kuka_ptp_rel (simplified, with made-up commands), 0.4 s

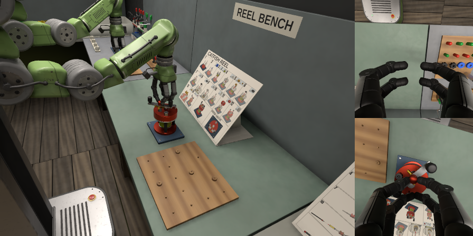R joints -15 -4 65 53 117 151 28, 515 -80 161, 0 0 -100, -24 97 0, 12, tips 18 -14 146, 18 14 146, -18 6 143, -18 -4 142. L joints 29 -15 86 45 113 156 -6, 448 400 204, 0 0 -100, 0 100 0, 22, tips 18 19 130, 18 -19 131, -18 -19 131, -18 19 131. Torso joints 772. Base. Camera 229 -758 588, 38 73 -57, 90 -43 6

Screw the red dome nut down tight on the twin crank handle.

R: PTP_REL {A1 0.74, A2 -0.52, A3 0.03, A4 0.92, A5 -0.07, A6 0.46, A7 13.65}
R: GRIP(0.2)
R: SET_thumb({thumb_x 0.1, thumb_y -2.5, thumb_z 1.3})
R: SET_index({index_x 0.0, index_y 3.7, index_z 3.0})
R: SET_middle({middle_x 0.0, middle_y 2.5, middle_z 1.4})
R: SET_ring({ring_x 0.0, ring_y -4.1, ring_z 1.9})
L: PTP_REL {A1 0.01, A2 -0.08, A3 0.23, A4 -0.10, A5 -0.08, A6 0.10, A7 -0.10}
L: GRIP(22.0)
